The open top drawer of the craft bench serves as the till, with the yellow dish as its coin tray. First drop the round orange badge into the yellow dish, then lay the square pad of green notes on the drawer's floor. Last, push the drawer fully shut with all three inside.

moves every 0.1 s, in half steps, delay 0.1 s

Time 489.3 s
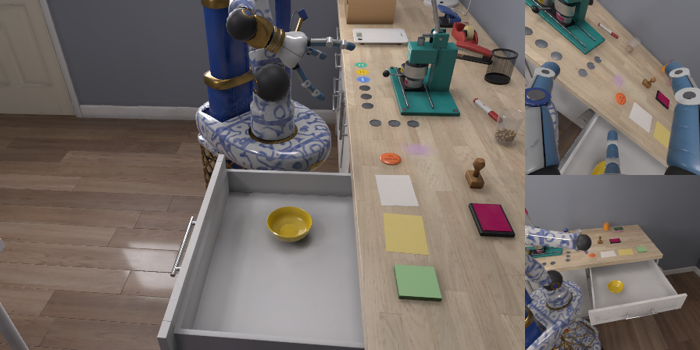C536 R540616525587549509513496401142t500418647i571541647m429541647e487568598

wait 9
R502500499
R509506495500504506500t500506500i495497500m505497500
R519516488502508512500t500512500i490494500m510494500
R530524482502514520500t500511500i490494500m510494500
R539532477502516527500t500509499i491495499m509495499
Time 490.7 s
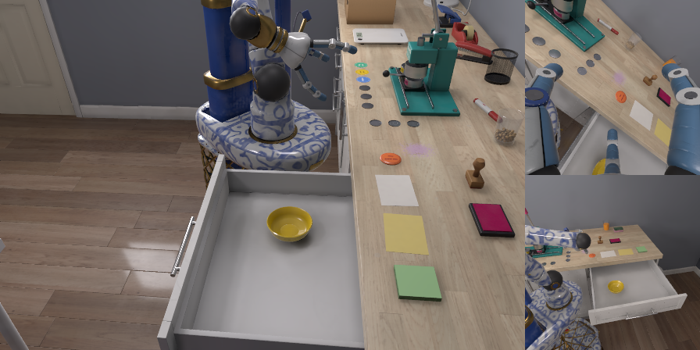C536 R542618523584554506509497400130t500427647i563536647m437536647e488567598

R544536475501518529500t500506500i491495500m509495500
R548538472501520529500t500505500i490495500m510495500
R548538472501522529500t500506500i490494500m510494500
R548540472502520531500t500507500i490494500m510494500
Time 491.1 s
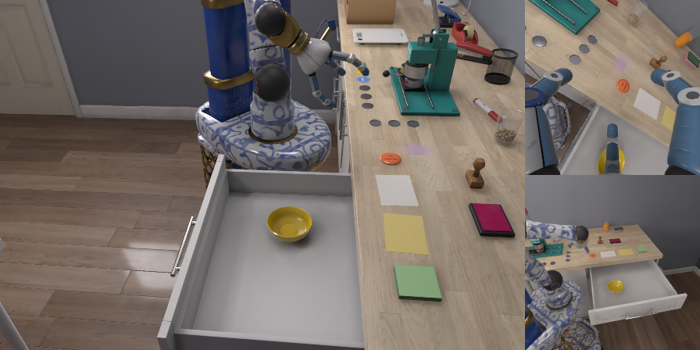C536 R551626517571570498497500400107t500435647i552530647m448530647e492566596

R549540469502520531500t500508500i490494500m510494500
R551542469502520531500t500508500i490494499m510494499
R550544471501520529500t500508500i494497499m506497499
R549544469501520529500t500508500i496498499m504497499
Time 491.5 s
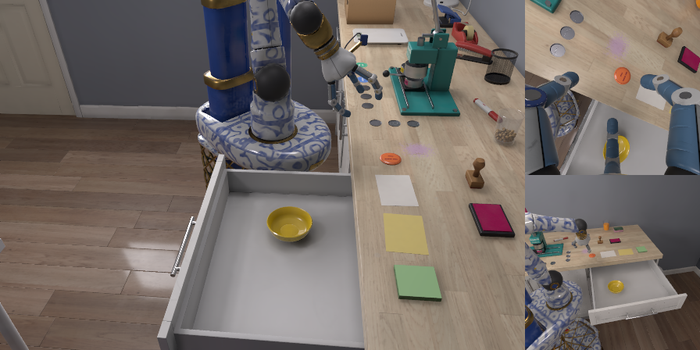C536 R561636511552585491483500402083t500445647i540523646m460523646e499563588

R551546469501520529500t500509500i497498498m503498498
R555548468500520532500t500510497
R553548468499520530500t500505499i490494497m510495497
R549542469500518525500t500501501i499500500m501500500
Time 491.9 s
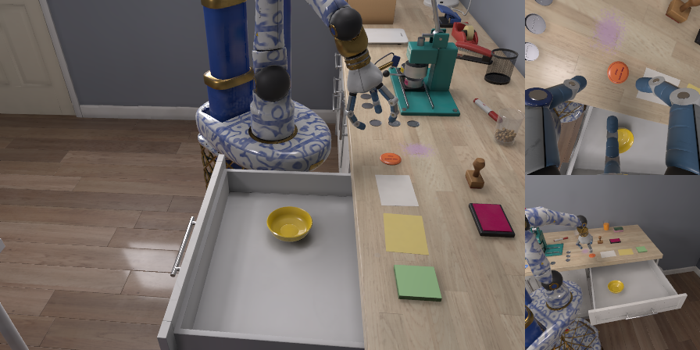C536 R571646504530594487470496405069t500456645i536521644m464521644e506560571

R539532477500514519500t500501499i501501500m499501500
R527522485500508513500
R513512494
R503504497498502501500
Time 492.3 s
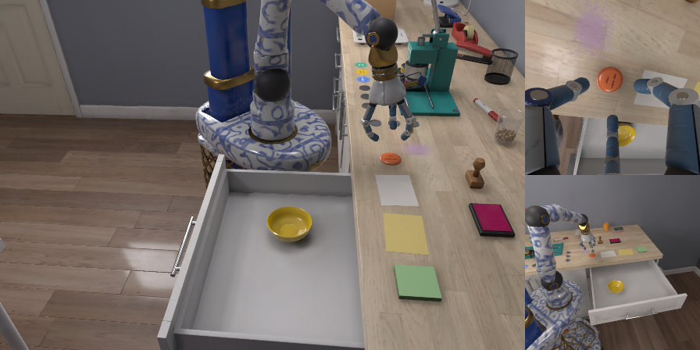C536 R578653500517598486463493408067t500458644i536521644m464521644e510561558

hold
hold
R501512497506500506500
R501526497513500513500
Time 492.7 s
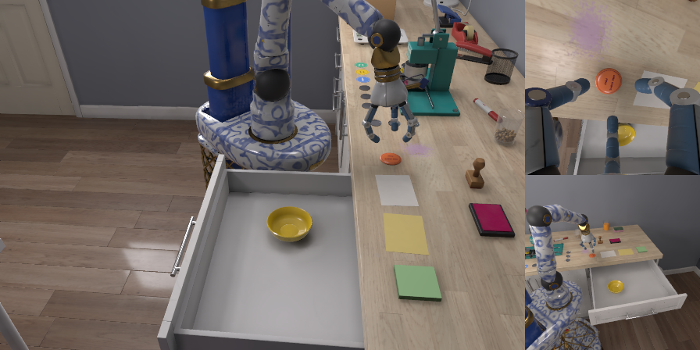C536 R577653499516597485462492408067t500458644i536521644m464521644e510561556

R504544492517500520500
R504550492520500523500
R503552495516500518500
R501546497508500510500
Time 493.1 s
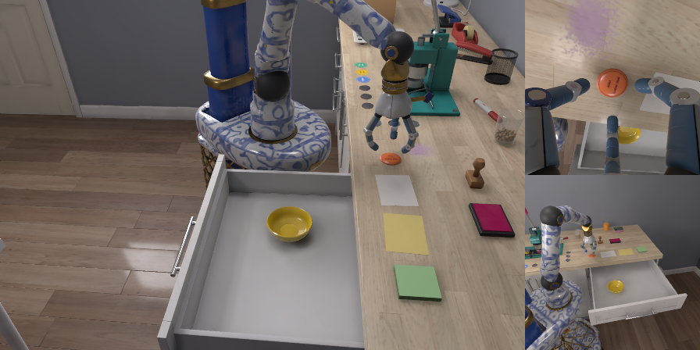C536 R578662498503600498462499407067t500458644i536521644m464521644e516566540

R500536500
R500528500
R500516500
hold
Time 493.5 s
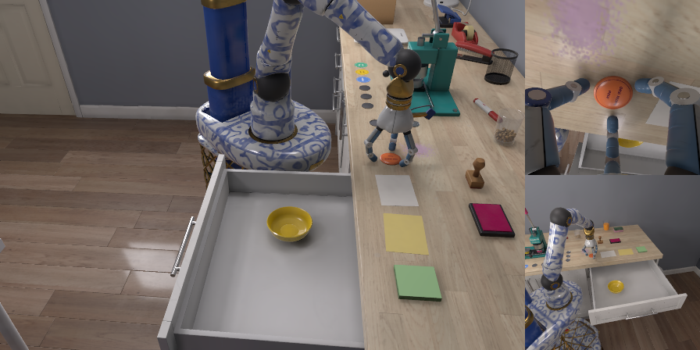C536 R578668498500600500462500407067t500458644i536521644m464521644e518567537

hold
R501518502t500504495i496497494m505497494e498506486
R501528502t500505494e500508481
R500532500t500506494i495497494m506496494e505508484
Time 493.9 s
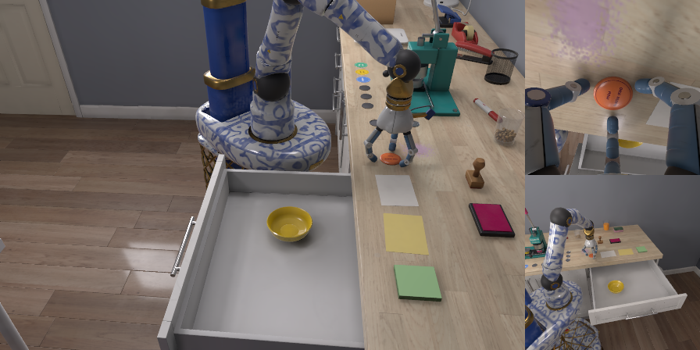C536 R578669499500600500463500407064t500459641i534520641m466521641e518568535

R499530496t500506496i495497494m505497494
Ri495497495m505497495
R496524495i495496497m505497497
Rt500506500i496497499m504497499
